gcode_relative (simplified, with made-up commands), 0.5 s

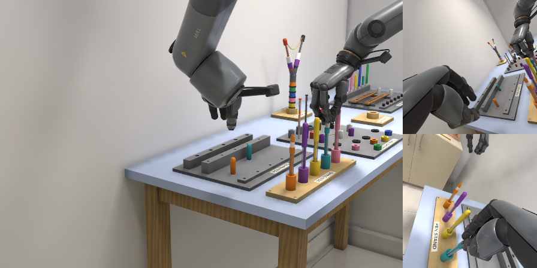R 390 -266 141, 0 5 -100, 61 79 4, 0, tips 17 38 123, 24 52 124, 6 55 124, -14 43 56. L 487 87 207, 17 -48 -86, -50 71 -50, 14, tips 17 -32 124, 25 -62 124, 6 -62 125, -14 -63 121. Camera -12 1062 491, 48 -83 -28, -87 -50 -1

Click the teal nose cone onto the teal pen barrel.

T1 G91 G1 X0.2 Y-0.3 Z-8.6 A0.0 B0.0 C0.0 S0.7
T1 M100 (thumb) 0.0 -6.2 1.6
T1 M100 (index) 0.0 3.9 1.2
T1 M100 (middle) 0.0 4.4 1.3
T2 G91 G1 X0.0 Y-0.1 Z0.0 A0.0 B0.0 C0.0 S13.8
